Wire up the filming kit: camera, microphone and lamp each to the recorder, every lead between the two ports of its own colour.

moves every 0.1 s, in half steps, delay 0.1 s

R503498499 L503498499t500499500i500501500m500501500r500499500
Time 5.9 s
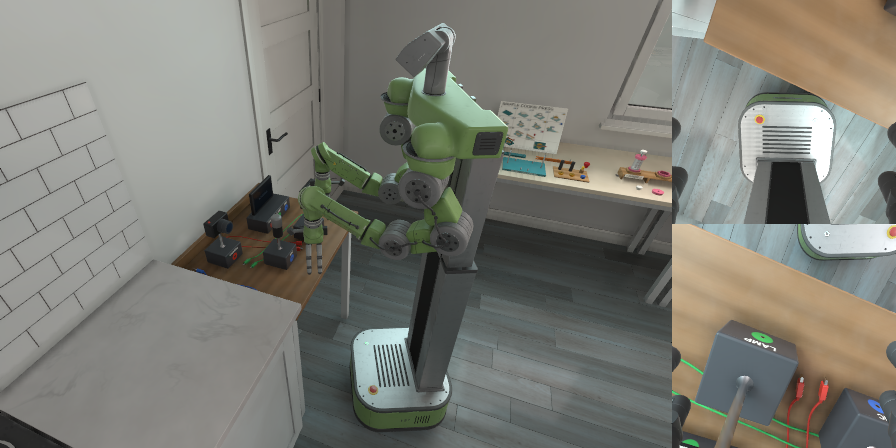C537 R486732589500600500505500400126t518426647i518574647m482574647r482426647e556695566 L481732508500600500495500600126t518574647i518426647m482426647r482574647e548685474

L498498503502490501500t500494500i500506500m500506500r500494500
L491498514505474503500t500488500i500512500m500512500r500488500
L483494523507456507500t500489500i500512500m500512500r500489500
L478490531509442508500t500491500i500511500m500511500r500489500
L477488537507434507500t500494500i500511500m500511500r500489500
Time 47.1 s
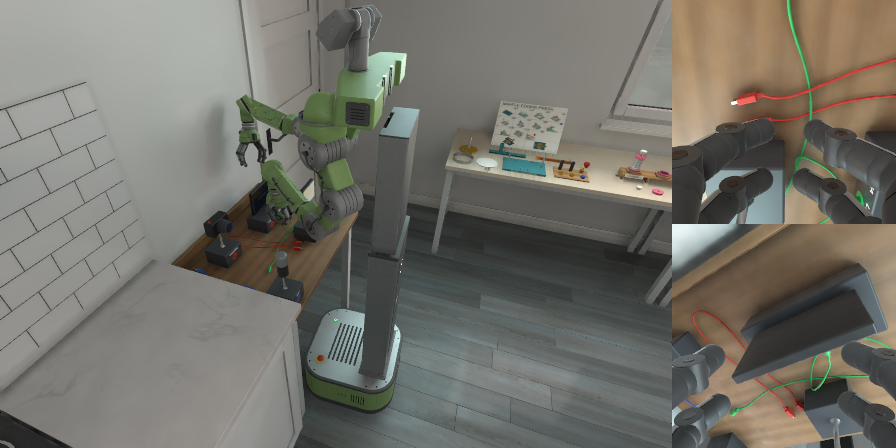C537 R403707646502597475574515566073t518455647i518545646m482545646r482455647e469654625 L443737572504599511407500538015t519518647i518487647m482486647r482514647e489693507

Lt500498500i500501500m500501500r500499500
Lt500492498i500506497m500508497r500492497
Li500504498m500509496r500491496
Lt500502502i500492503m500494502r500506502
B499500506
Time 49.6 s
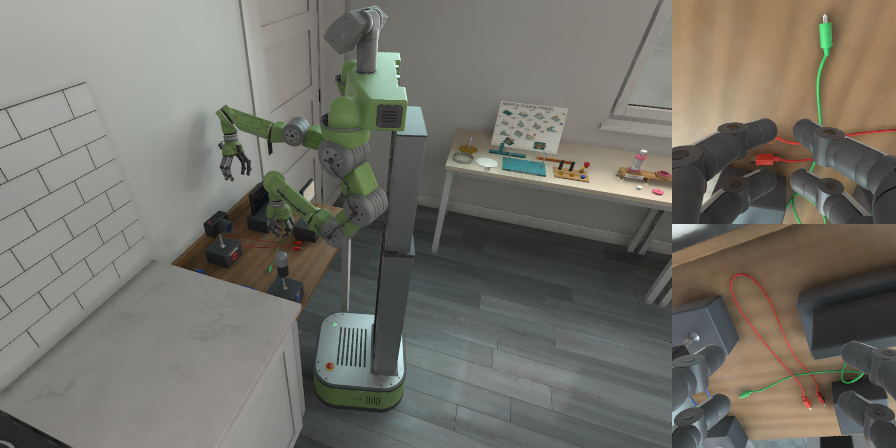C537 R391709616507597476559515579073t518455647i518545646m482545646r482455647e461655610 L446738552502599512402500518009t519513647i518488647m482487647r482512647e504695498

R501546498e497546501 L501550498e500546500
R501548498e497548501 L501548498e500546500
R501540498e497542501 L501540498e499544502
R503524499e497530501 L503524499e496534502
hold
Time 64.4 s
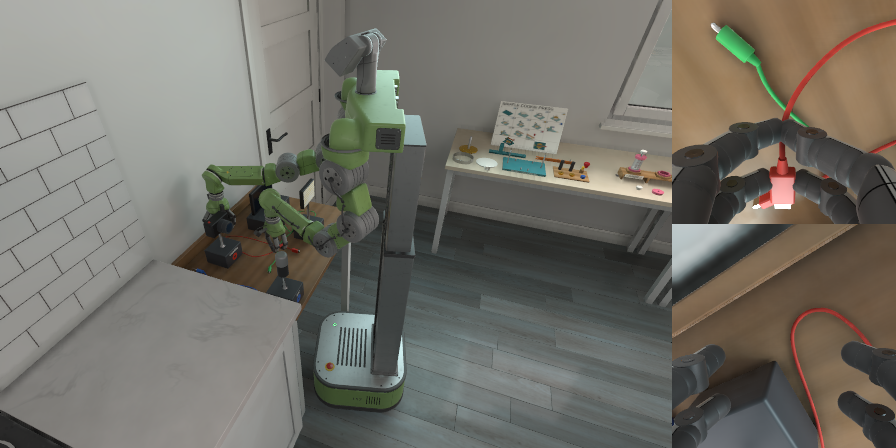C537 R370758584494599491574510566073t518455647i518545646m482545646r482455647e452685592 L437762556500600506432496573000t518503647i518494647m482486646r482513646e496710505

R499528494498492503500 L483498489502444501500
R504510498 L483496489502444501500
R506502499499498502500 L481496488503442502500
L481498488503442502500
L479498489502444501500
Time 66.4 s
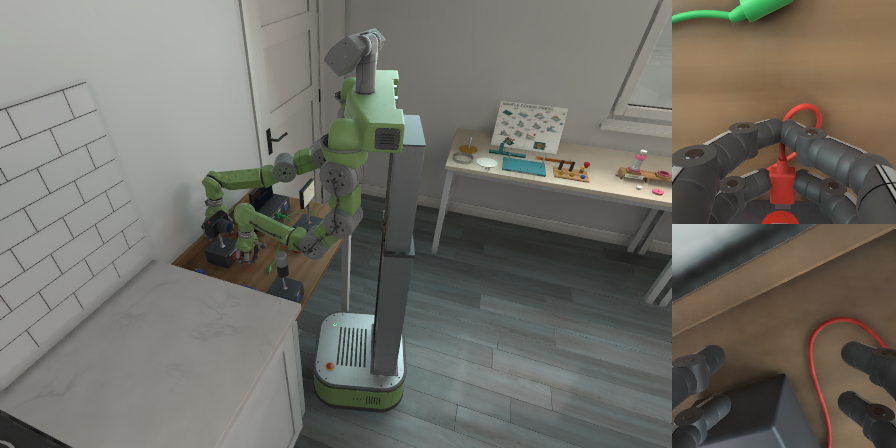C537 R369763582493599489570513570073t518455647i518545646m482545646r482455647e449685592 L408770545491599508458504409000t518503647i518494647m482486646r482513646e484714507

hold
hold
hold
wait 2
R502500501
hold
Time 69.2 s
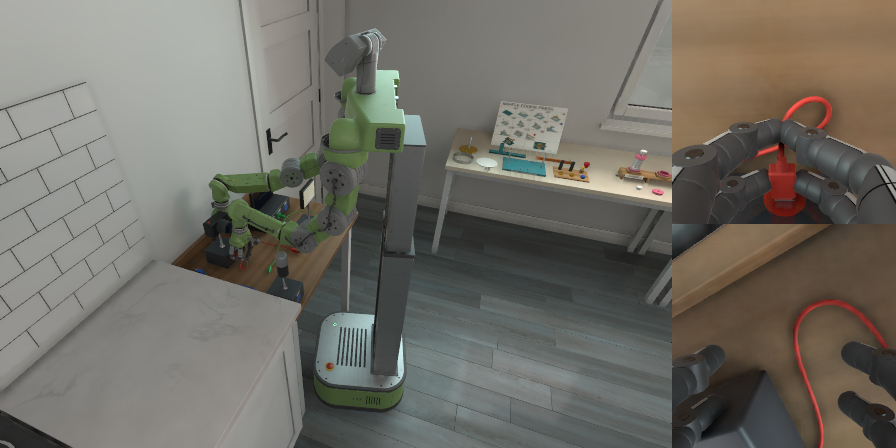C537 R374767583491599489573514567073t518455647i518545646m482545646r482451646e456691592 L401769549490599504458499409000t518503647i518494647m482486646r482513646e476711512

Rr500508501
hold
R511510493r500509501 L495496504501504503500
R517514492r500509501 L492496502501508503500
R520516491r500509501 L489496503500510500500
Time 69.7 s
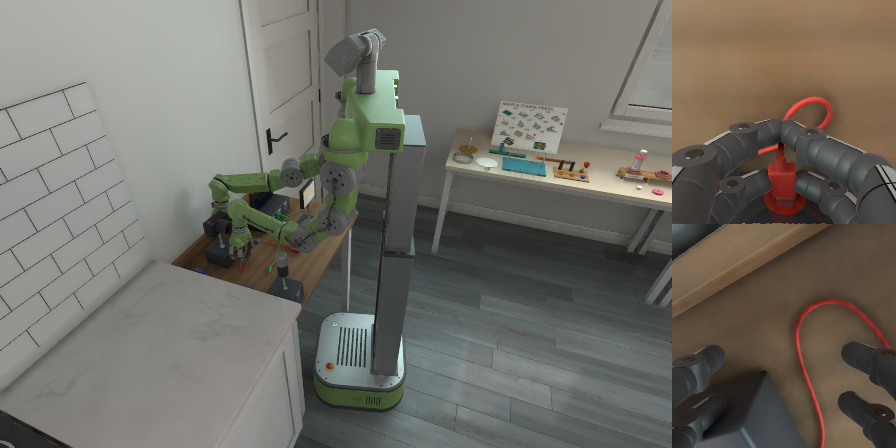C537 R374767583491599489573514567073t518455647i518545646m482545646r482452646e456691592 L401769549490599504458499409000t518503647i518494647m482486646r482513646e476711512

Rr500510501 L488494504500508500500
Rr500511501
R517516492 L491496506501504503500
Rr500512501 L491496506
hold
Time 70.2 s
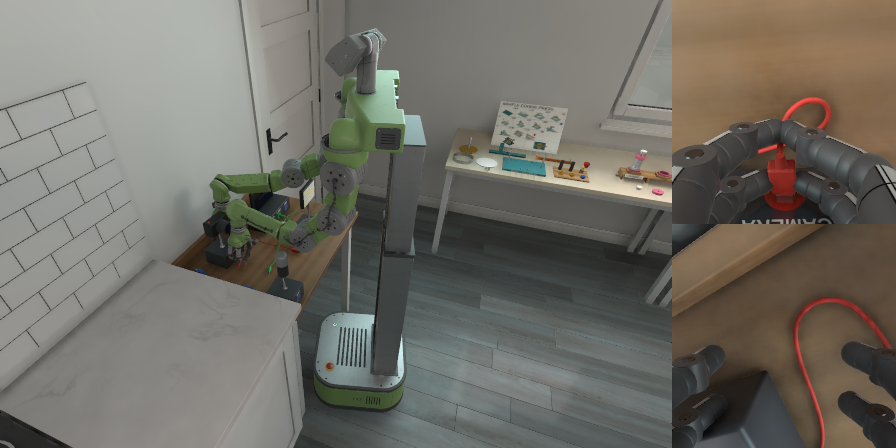C537 R374767583490599489573515566073t518455647i518545646m482545646r482452646e457692592 L400769549490599504454499411000t518503647i518494647m482486645r482513646e475710512

Rr500512501
Rr500512501
R518518490r500512501
R522522488r500512501 L490496508502506501500
R524524489r500512501 L487496509502508501500
Rr500513501 L486494508
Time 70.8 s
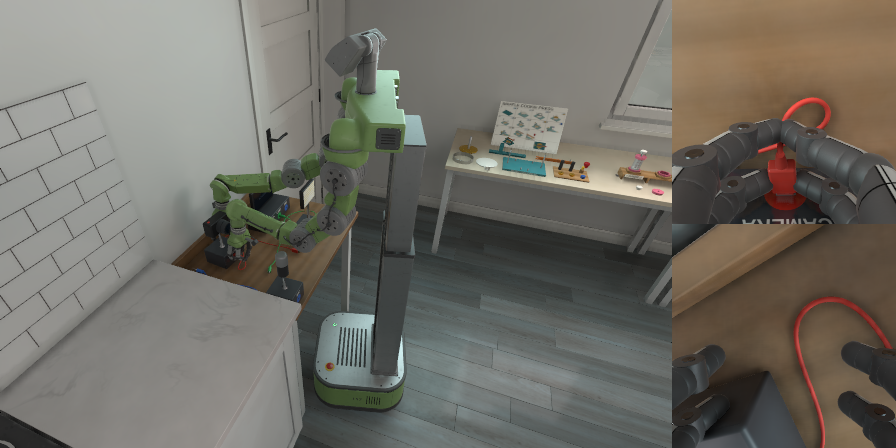C537 R374767583490599489574515566073t518455647i518545646m482545646r482454646e457693592 L399769548491599504452499412000t518503647i518494647m482487645r482514646e474710512

L489494507501504503500
hold
hold
R514516492 L493496507t500470479i500542467r500460474
R510510495r500513500 L497496505t500480486i500531478m500530483r500469482
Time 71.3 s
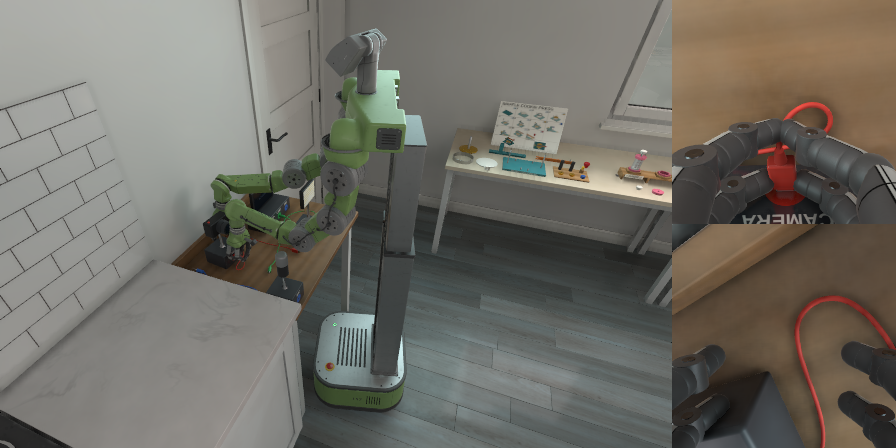C537 R375767582489599489574516566073t518455647i518545646m482545646r482454646e457693592 L399769548491599504451499413000t518503647i518494647m482487645r482514646e474710512

R506504499r500513500 L498498503t500501496i500507493m500510495r500490495
R503500502 L501498503t500516500i500488499m500494501r500505500
R503500502 L502498501t500518501i500484500m500492501r500507501
Rr500509500 Li500481502m500492501r500508501
Rr500506500 Li500486501m500494501r500505501
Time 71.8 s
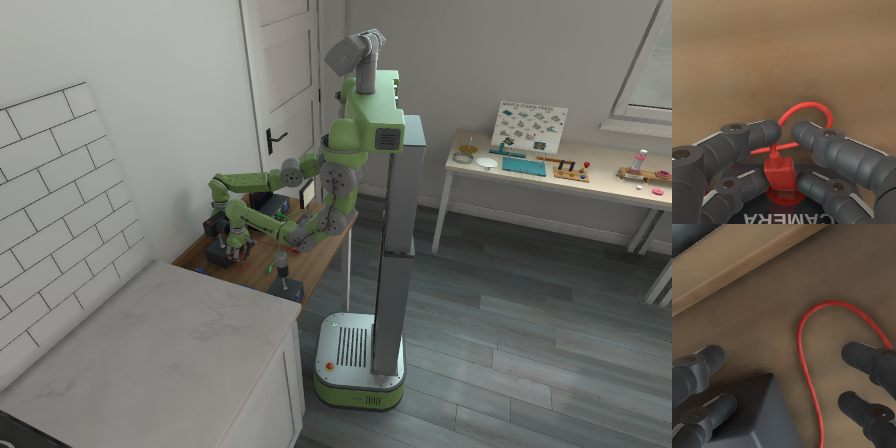C537 R374767583492599489573514567073t518455647i518545646m482545646r482460647e456691592 L399769548490599504450499413013t518516646i518487645m482482646r482517646e475710512

Rr500504500 Lt500501500i500491501m500498500r500501500
Rr500502500 Lm500501500
Rr500500499 Li500499500r500499500
Rr500499500 Li500504500
Rr500498500 Li500506500
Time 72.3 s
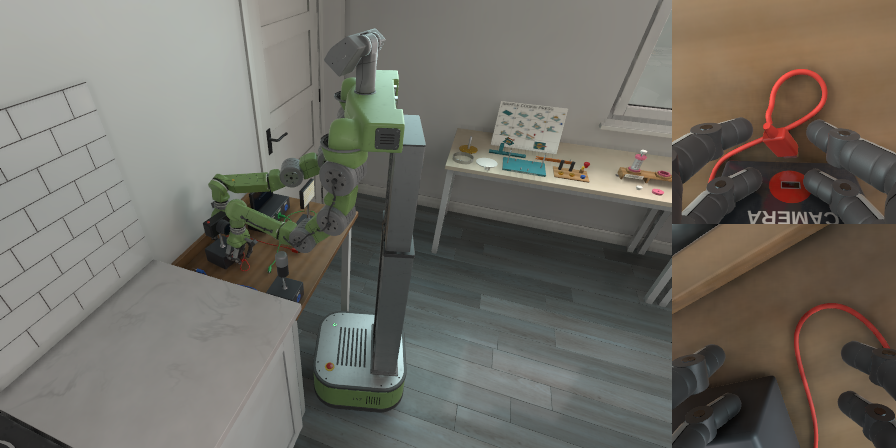C537 R374767583492599489572513568073t518455647i518545646m482545646r482462647e456691592 L399769549490599504450499413033t518522647i518472647m482478647r482522646e475710512

Rr500497500 Li500506500
Rr500496500
Rr500495500
R498496499 L506500499498496499500r500501500
R492494497501498503500r500497500 L513498499496490495500
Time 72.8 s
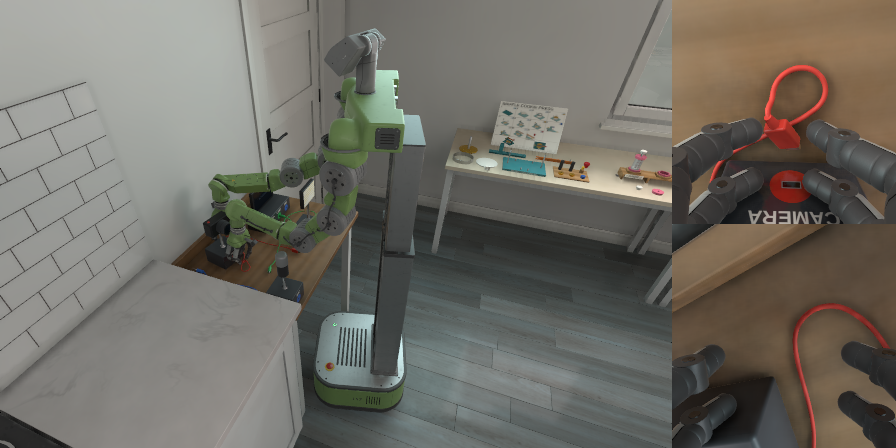C537 R374767583492599490572513568073t518455647i518545646m482545646r482458647e456691592 L399769549490599504450499413027t518521647i518479647m482479647r482521646e475710512

R484492492500496504500 L519498500493482493500i500499500
R482490484500494507500 L522500499490474494500
R484490480500494507500 L522502499488470493500
R488492481500494507500 L520502498489470491500
R493494489 L515502498489474491500
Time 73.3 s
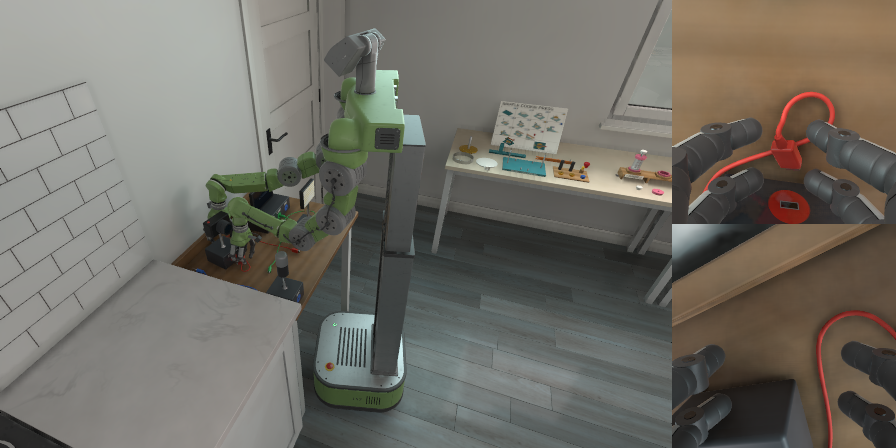C537 R370766580489599489569516571073t518455647i518545646m482545646r482455647e453689591 L403769548495600495467494406027t518521647i518478647m482479647r482522646e474709514

R499498494 L510502499492478495500
R501498498499500502500 L507502500495486497500
hold
hold
hold
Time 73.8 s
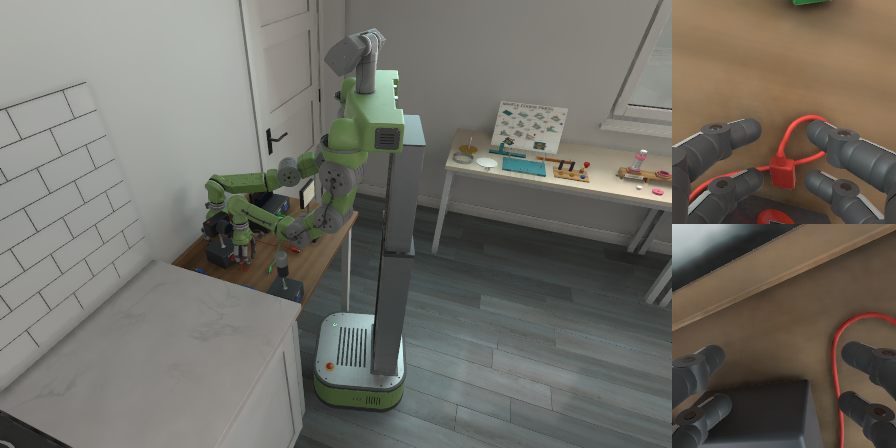C537 R369765578487598489567517572073t518455647i518545646m482545646r482455647e453689590 L406770548501599489483489402028t518521647i518478647m482479647r482522646e472708516

L503502499t500498499i500503499m500503499r500497499
L503506499t500494499i500509498m500508498r500492498
L503508499t500498500i500502500m500502500r500498500
L501510498t500501501i500499501m500498501r500501501
L501512498
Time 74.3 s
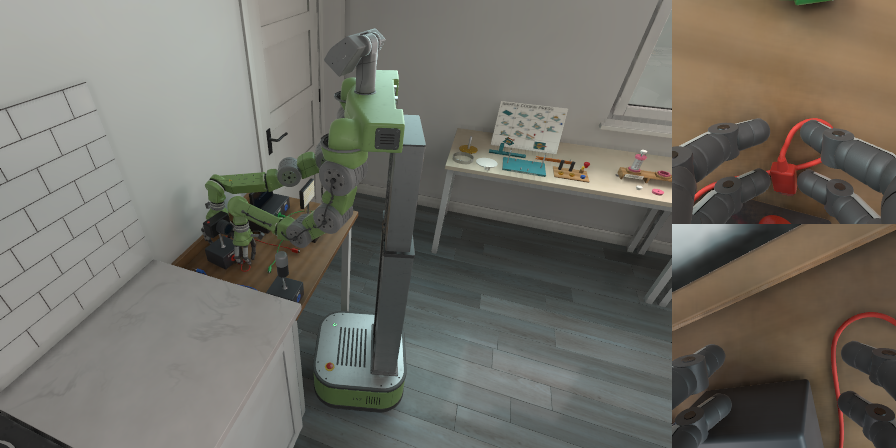C537 R369765578487598489567517572073t518455647i518545646m482545646r482455647e453689590 L406771548502599489483489402019t518518646i518482646m482483646r482518646e472708516

L503512499
L503508499t500501500
L501504498
hold
hold
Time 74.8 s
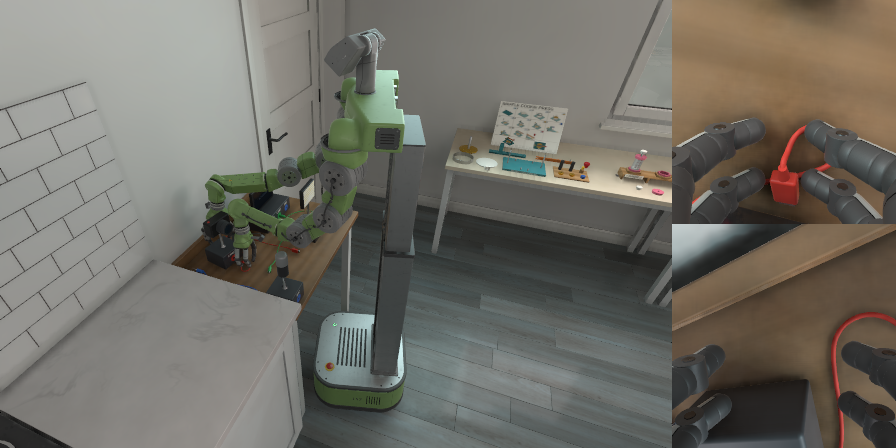C537 R369765578487598489567518572073t518455647i518545646m482545646r482455647e453689590 L406774548502599489483489402024t518520647i518480647m482480647r482520647e472709516

hold
Lt500495500i500505500m500505500r500495500
hold
Lt500495500i500506500m500505500r500495500
Lt500495500i500506500m500505500r500495500
Lt500495500i500506500m500501500r500500499
Lt500495500i500506500
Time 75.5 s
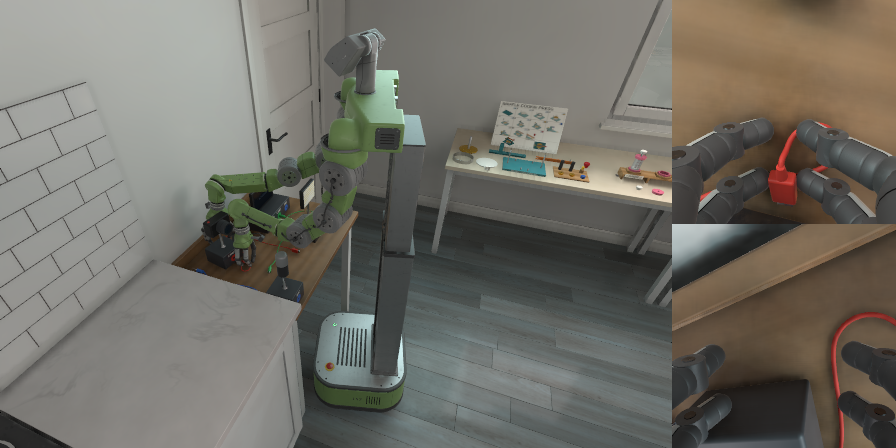C537 R369765578487598489567517572073t518455647i518545646m482545646r482455647e453689590 L406774548501599489483489402012t518514647i518486647m482484647r482516647e472709516

Lt500495500i500506500
Lt500495500i500506500
Lt500495500r500500501
Lt500494497i500509495m500511496r500491497
Lt500485491i500523486m500525488r500477490
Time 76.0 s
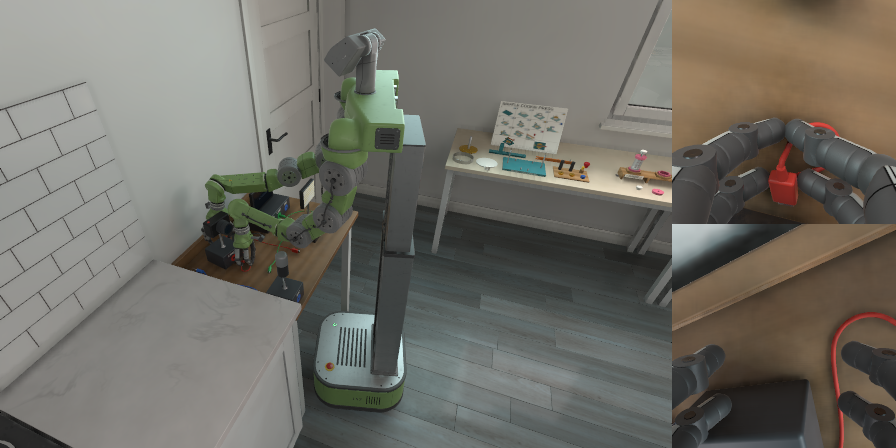C537 R369765578487598489567517572073t518455647i518545646m482545646r482455647e453689590 L406774548501599489483489402000t518507647i518493648m482484647r482518646e472709516

Lt500482490i500526484m500528487r500473487
Lt500474484i500537474m500538477r500461477
Lt500473483i500538472m500539475r500460475
hold
hold
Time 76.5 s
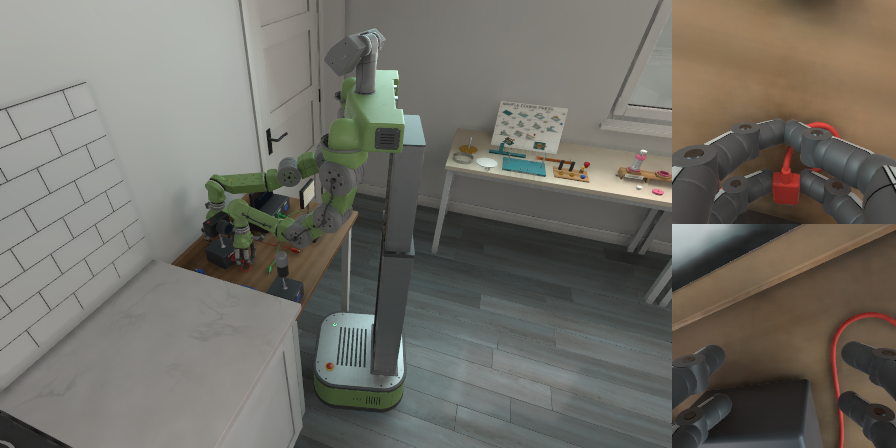C537 R369765578487598489567517572073t518455647i518545646m482545646r482455647e453689590 L406774548501599489483489402000t518505646i518496646m482489645r482516646e472709516

L503496499m500538476r500460476
L503494499t500477485i500534476m500535479r500463479
L506490499t500483490i500526484m500527486r500471486
L507484497t500490494i500517491m500518492r500480492
L507482497t500498498i500506497m500509498r500489497
L504484498t500501499i500501499m500504499r500494498
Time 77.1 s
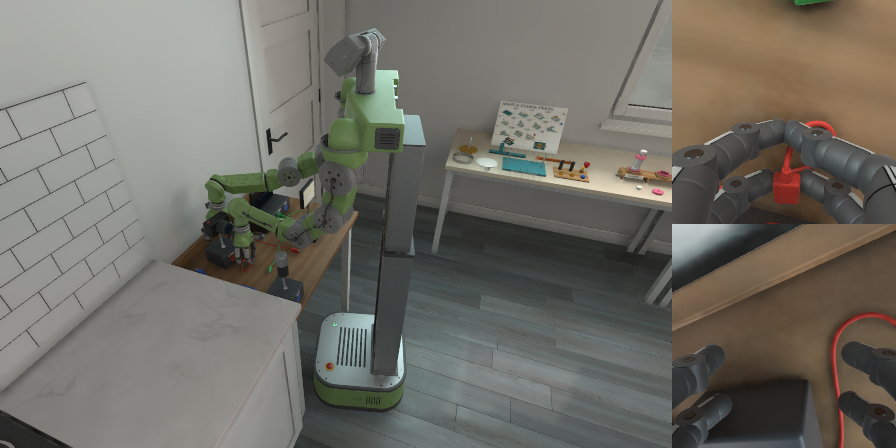C537 R369765578487598489567517572073t518455647i518545646m482545646r482455647e453689590 L406772548501599489483489402000t518506646i518495646m482488646r482516646e473709516

L501488498
Lm500506498r500493498
L503498499
hold
hold
hold
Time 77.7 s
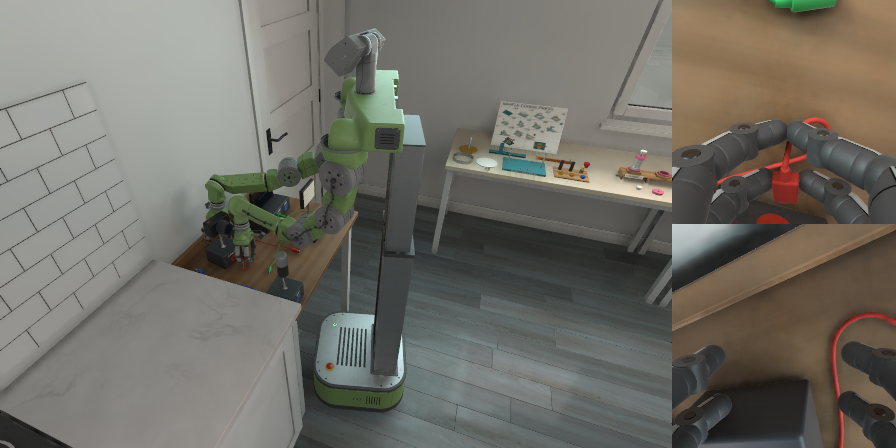C537 R369765578487598489567518572073t518455647i518545646m482545646r482455647e453689590 L407770547501599489483489402000t518508645i518494646m482487647r482517647e473708515

hold
Li500503499
Lt500498499
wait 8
Lt500497500
Li500503499
hold
R503498495 L502498497
R504498486500498500500 L506498487500498500500 B502498497
R506498471500496500500 L509500475 B504495493
R507498462500496500500 L510500466500496500500 B506492490
R509500456500496500500 L513498461500494500500 B507491488
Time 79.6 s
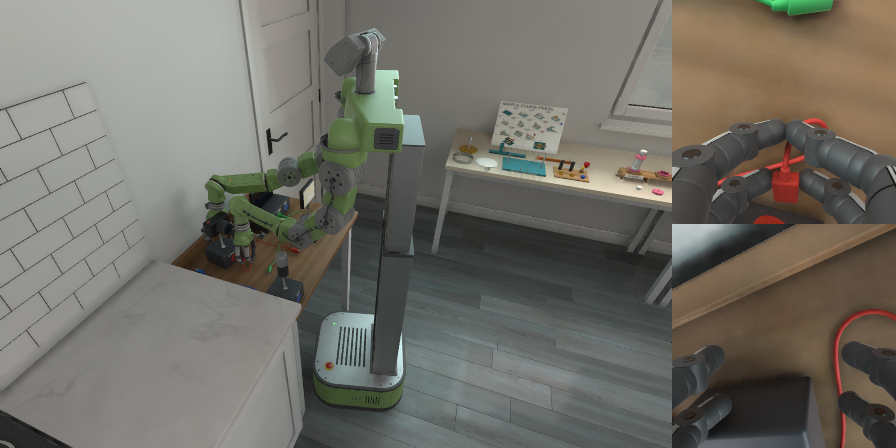C537 R369765577487598489567517572073t518455647i518545646m482545646r482455647e453689590 L407770547501599489482490402000t518507646i518494646m482487647r482517647e473709515

R507500455500494500500 L513498461 B507491487
R507498459 L511500464498496499500 B506492488
R508496469500498500500 L510498473 B505494492
R506496483500498500500 L508498484500498500500
R504496493
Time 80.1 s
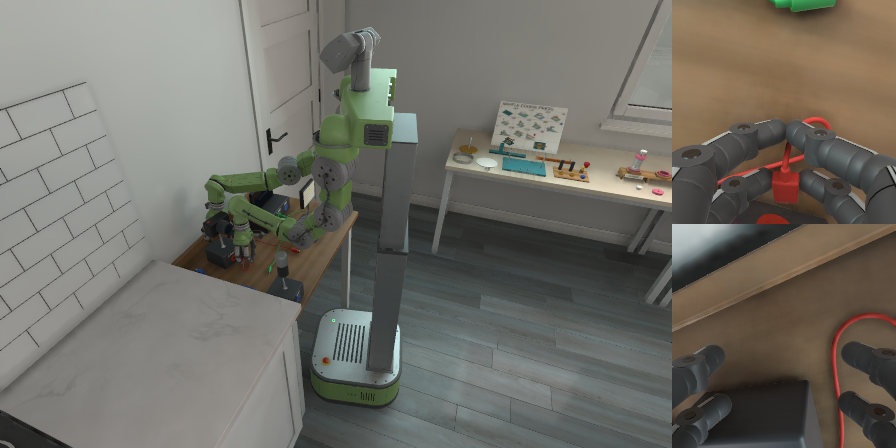C537 R369765578487599489567517572073t518455647i518545646m482545646r482455647e453690593 L407770547502599489482490402000t518507646i518494646m482487647r482517647e474711517

hold
hold
hold
hold
L500500500504506505500
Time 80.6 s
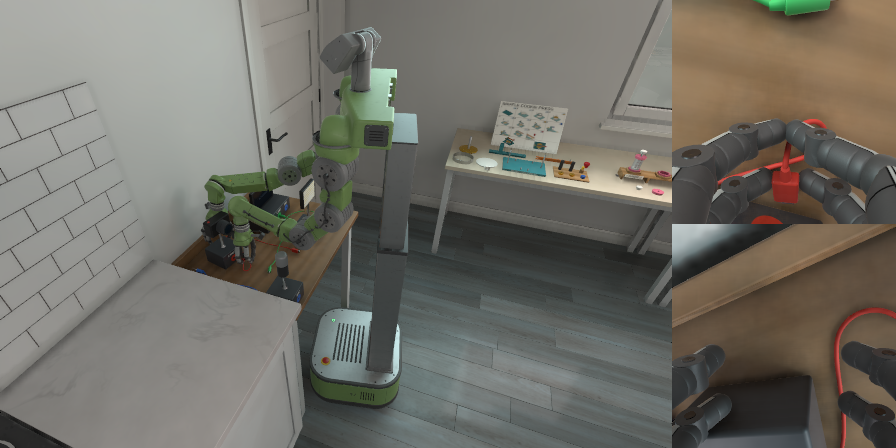C537 R369765577487599489567517572073t518455647i518545646m482545646r482455647e453690593 L407770546502599489483490402000t518507646i518494646m482487647r482517647e474712517

L502500497508512510500
L504502493512516515500
L503502492514520518500
L501504491514522518500
R503498499 L498504492514520518500
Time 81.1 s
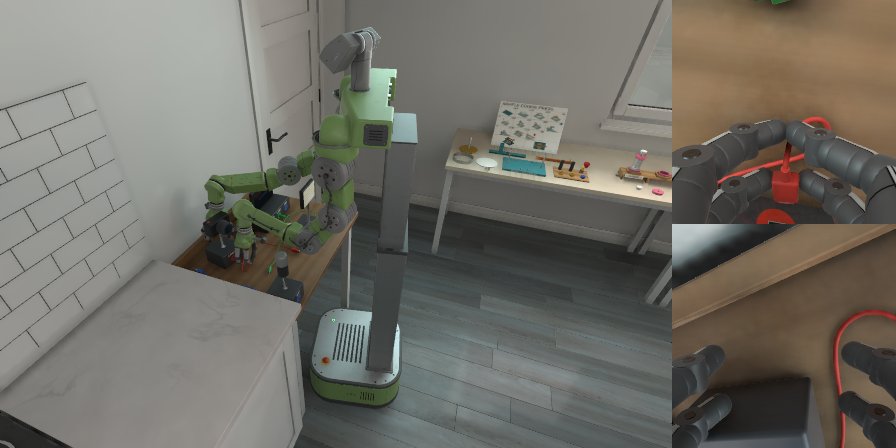C537 R369765578487599489567517572073t518455647i518545646m482545646r482455647e453690593 L406770546491600498472495404000t518507646i518494646m482487647r482517647e481715513

L500504493517520518500
L500504493518520516500t500486492i500520488m500523489r500476489
L500504493518520516500t500475484i500535475m500538476r500461477
L500502493518518516500t500469478i500542465m500545466r500454467
L500502493516514512500t500470479i500541466m500544467r500454468
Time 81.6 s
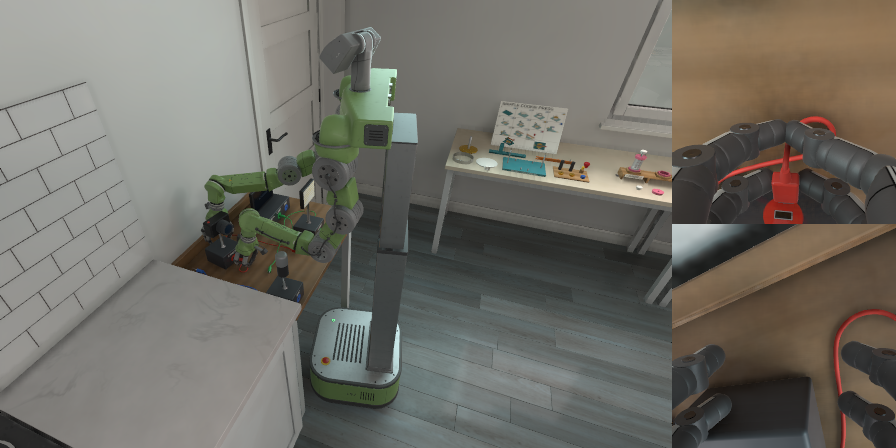C537 R369765578487599489567517572073t518455647i518545646m482545646r482455647e453690593 L405772544477596516454504411000t518506645i518496645m482488646r482516647e492718506

L502502494512510507500i500541467m500543468r500455468
hold
L500500500501502503500t501470480i500542467
hold
L502498501500500500500
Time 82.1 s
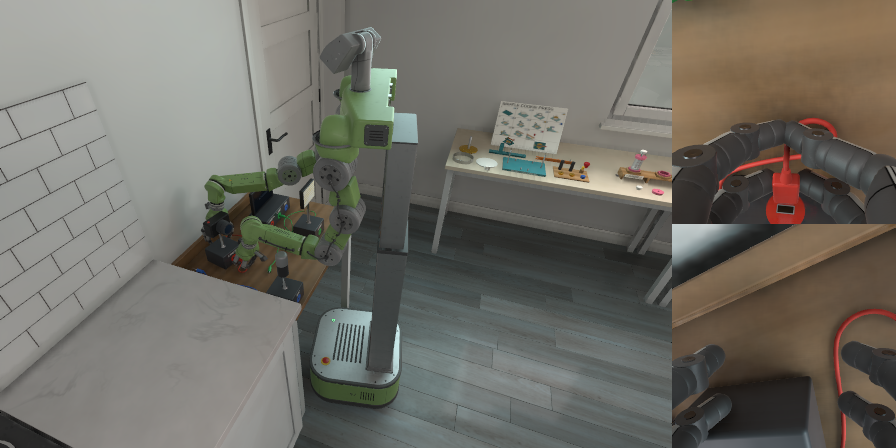C537 R369765577487599489567517572073t518455647i518545646m482545646r482455647e453690593 L405772543472592527447508416000t518505645i518496645m482489646r482516646e496719504

Lt500470480i500542466
L503498499
hold
hold
R504500500 L495502504498500506500
R506502502 L490504508495500511500
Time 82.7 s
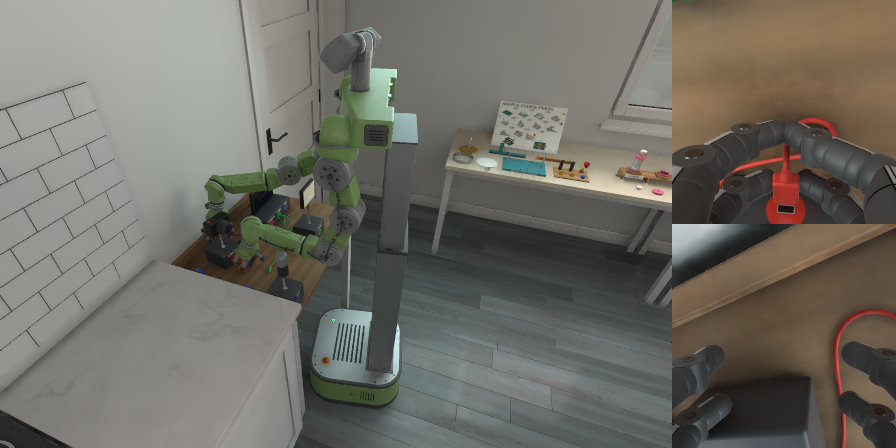C537 R369765577487599489567517572073t518455647i518545646m482545646r482455647e453690593 L405772543472592527447508416000t518505645i518496645m482489646r482516646e496719504

R506504502 L493502507
R507504500 L494498506
R508504498 L494498506
R508502498 L494500506
R507500497 L495500504
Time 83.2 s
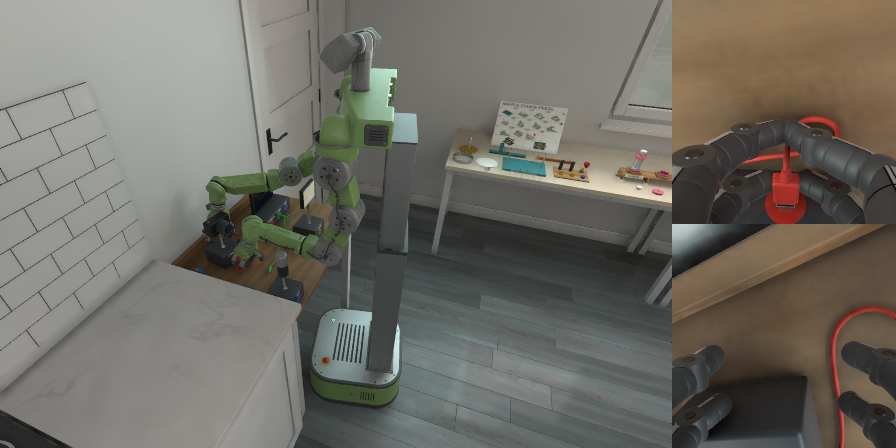C537 R370766577487599489567517572073t518455647i518545646m482545646r482455647e454691593 L402772545468591525446504416000t518505645i518496645m482489646r482516646e496719505

R507500497 L495498504
R507502497 L494496506
R507504497498500499500 L491496506
R509506496 L491496506
R510508495 L489496507
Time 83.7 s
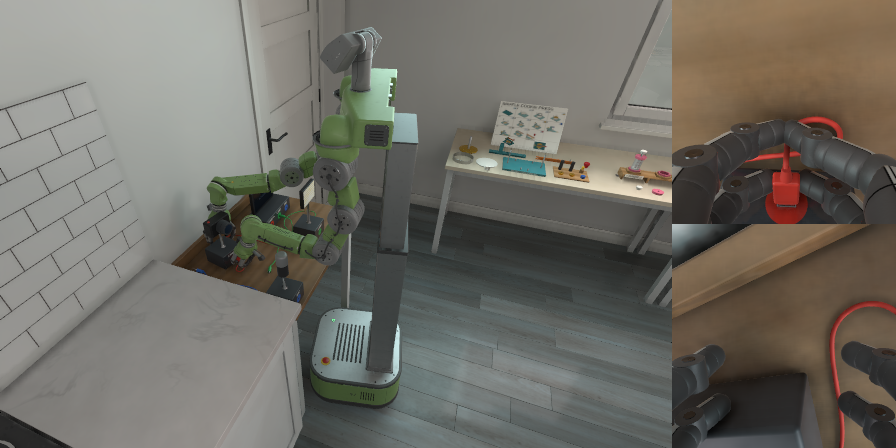C537 R371767577487598489567517572073t518455647i518545646m482545646r482455647e455692593 L401773546468592524446504416000t518505645i518496645m482489645r482516646e494719505

R510510495 L487494509501502503500m500543469r500455469
R511510493r500501500 L487492509
R511510493
hold
hold
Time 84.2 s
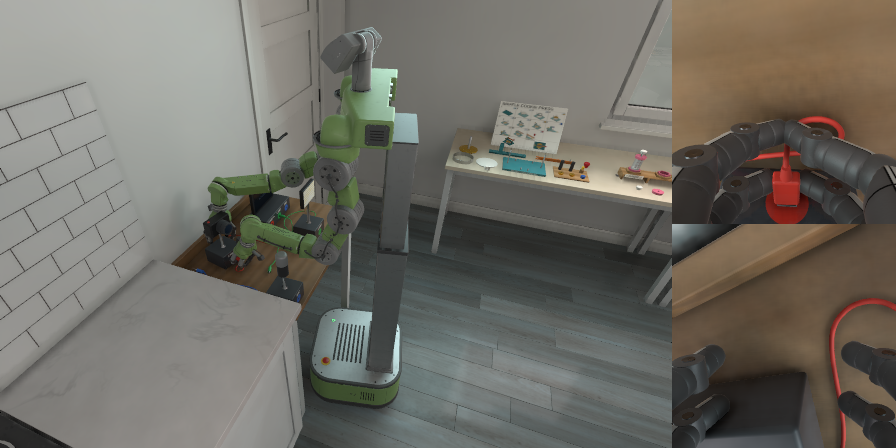C537 R371767577486598488568518571073t518455647i518545646m482545646r482454646e455692593 L401773546468592525446504416000t518505645i518496645m482489645r482516646e493719505

L489492507
L493492503
R511510493r500502500 L492490505
R514512492
Rr500502501 L490490505
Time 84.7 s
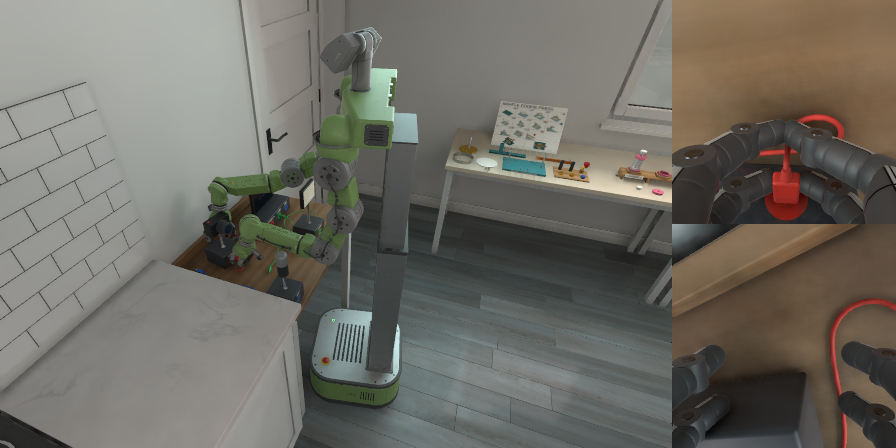C537 R371767577486598488568518571073t518455647i518545646m482545646r482454646e456692593 L400773546468591525446504416000t518505645i518496645m482489645r482516646e493719506

R515512491 L489490507
hold
Rr500503501
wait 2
R511510493r500503501 L492492505
R508506495 L496494502502500501500
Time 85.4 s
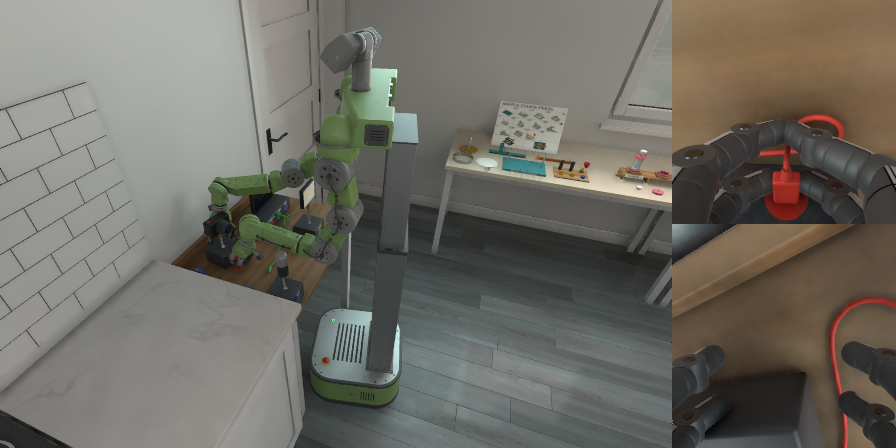C537 R371767577486598488569519570073t518455647i518545646m482545646r482454646e456693593 L400773546468592524446504416000t518505645i518496645m482489645r482516646e492719506

R504502498r500504501 L499496502500500500500
R502500501503496499500 L502498501
R502500501 L503498499
hold
Rr500502500
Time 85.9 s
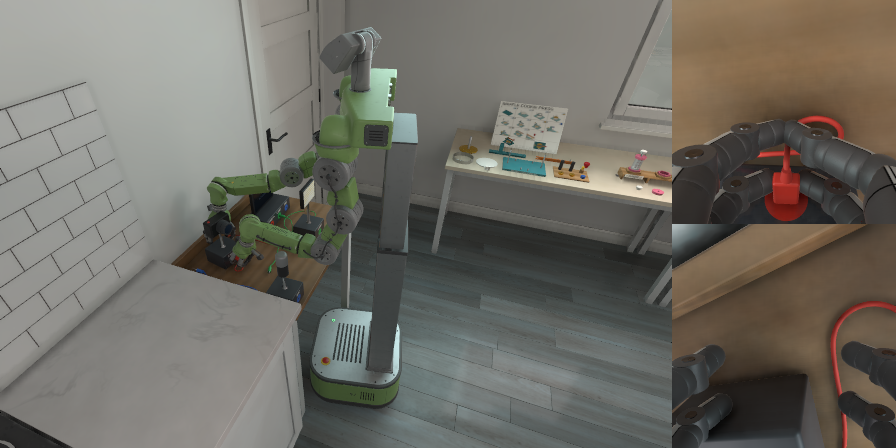C537 R371767577487598488568518571073t518455647i518545646m482545646r482456647e455692593 L400773546468592524446504416000t518505645i518496645m482489645r482516646e493719506

hold
Rr500501500
hold
Rt500497500i500503500m500503500r500499500 Lt500471480
R503498499t500492500i500509500m500509500r500492500 Lt500481488i500530479m500532480r500466480
R501498498t500487500i500514500m500514500r500484499 L503500499t500503498i500502496m500507496r500490495
R497496498t500484500i500516500m500516500r500477499 Lt500520502i500481501m500487501r500508500
R493494500r500478498 Lt500522502i500478502m500484501r500511500
R495486504500500500500r500492499 Lm500483501r500512501
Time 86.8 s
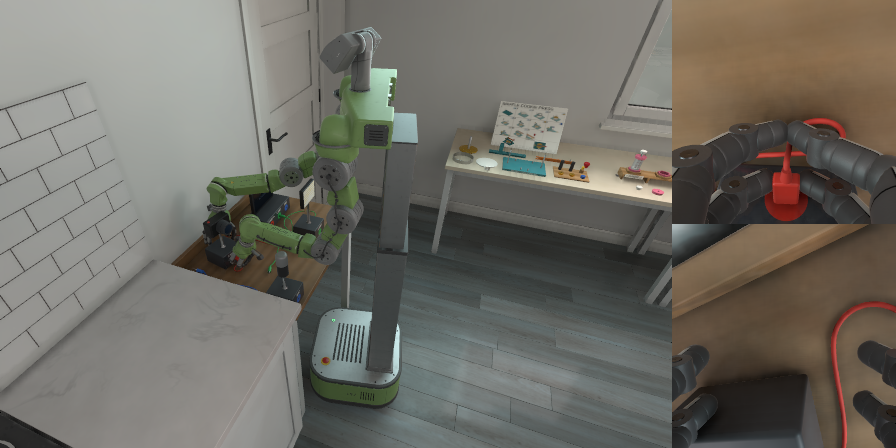C537 R370767577487598488567517572100t518442647i518558647m482558647r482441647e454691593 L400773546468592524446504416001t518511645i518493644m482486645r482517646e493719505

R500474512500502500500r500502500 Lt500509501i500490501m500492501r500507501
R506450525499506497500i500501500m500501500 Lm500499500r500502500
R518432539500506493500 L503498499r500499500
R531416555500492488500 Lt501503500
R547410565500476486500r500501500 L503498499t501500500
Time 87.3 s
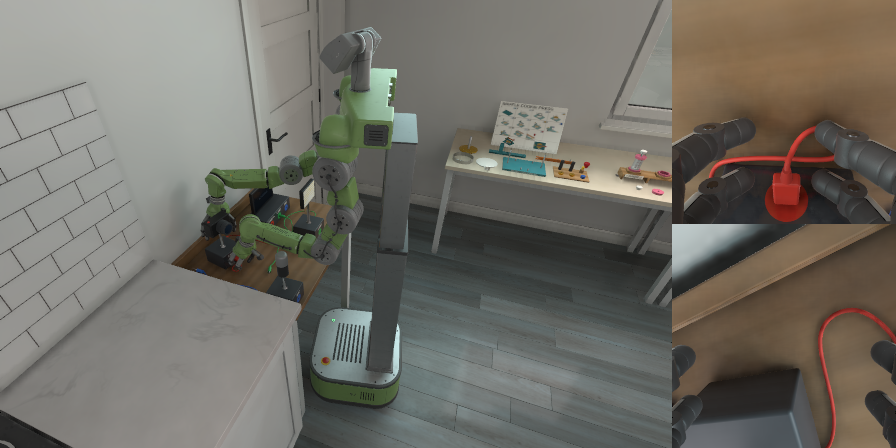C537 R370759581488599489569517570111t518436647i518564647m482564647r482435646e455690595 L400773546468592525446504416037t518527647i518474647m482472647r482527647e493719505

R552420564497458486500 L504494498t500498500
R549440557493442489500 L504490498
R540450553486436496500 L504480498
R532456554481436504500 L504472498
R527462555476440511500 L506468499
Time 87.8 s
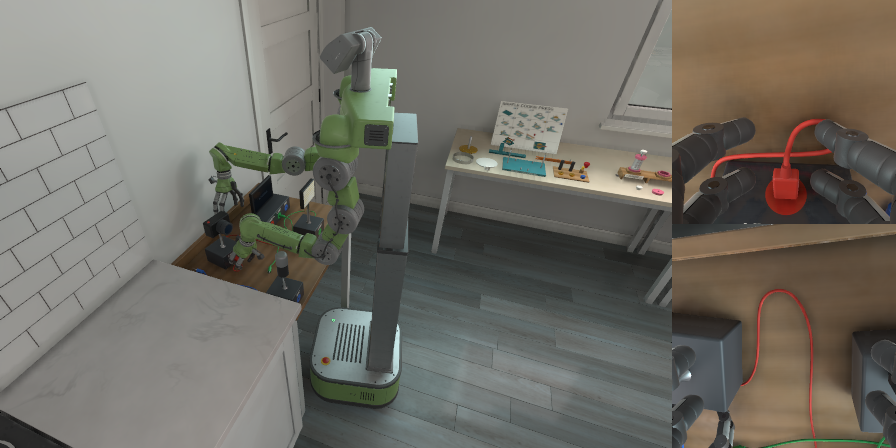C537 R383738598503598482537516591112t518436647i518564647m482564647r482436646e458683604 L401770546468592525446504416037t518527647i518474647m482473646r482527647e494718505

R523466557473446516500 L511468502497506501500
R518470558470456521500 L525462509491524504500
R513476558468464525500 L539458513484542507500
R509484546473476521500 L545466514484554507500
R504490531480488513500 L543476515485562505500
